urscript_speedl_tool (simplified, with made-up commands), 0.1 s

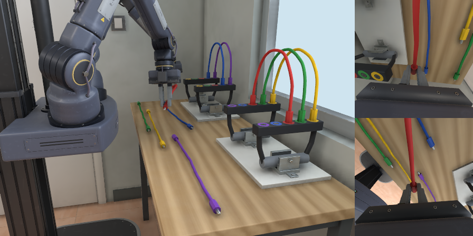R -46 249 990, 2 98 -22, 98 -6 -18, 15. L -25 262 1403, 12 96 24, -98 15 -9, 15. Base. Camera 376, 0 30 96, 100 1 0

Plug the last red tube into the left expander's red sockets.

right: speedl(in_tool([0.094, 0.035, -0.118, -0.03, 0.60, 0.20]), a=5)
right: rq_move(254)
left: speedl(in_tool([-0.070, -0.025, -0.106, 0.14, 0.55, -0.48]), a=5)
left: rq_move(255)
set_base([0.000, 0.000, 0.00])
